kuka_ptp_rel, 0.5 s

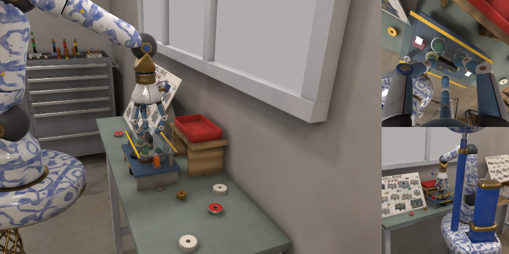R joints 0 8 20 113 -4 59 89, 424 117 149, 1 0 -100, 38 -92 1, 42, tips 0 -29 146, 25 14 146, -25 14 146. Torso joints 493. Base. Camera 567 -746 502, -1 93 -37, 100 2 2

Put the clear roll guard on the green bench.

PTP_REL {A1 -0.47, A2 1.61, A3 -0.17, A4 1.86, A5 -0.78, A6 -3.38, A7 0.84}
GRIP(33.4)
SET_thumb({thumb_x 0.0, thumb_y 4.1, thumb_z 0.0})
SET_index({index_x -4.1, index_y -2.0, index_z 0.0})
SET_middle({middle_x 4.1, middle_y -2.0, middle_z 0.0})
